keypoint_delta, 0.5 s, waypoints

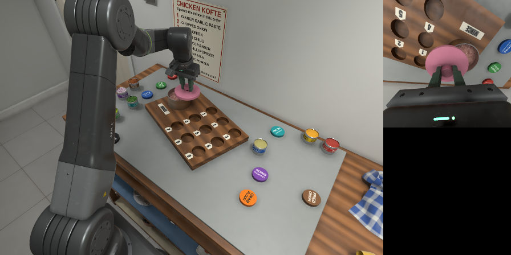R -16 555 782, 9 99 14, -88 1 48, 26. Base. Camera 701, 0 71 70, 100 0 0

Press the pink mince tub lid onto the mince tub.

R462506527488500508508499494 B500500500
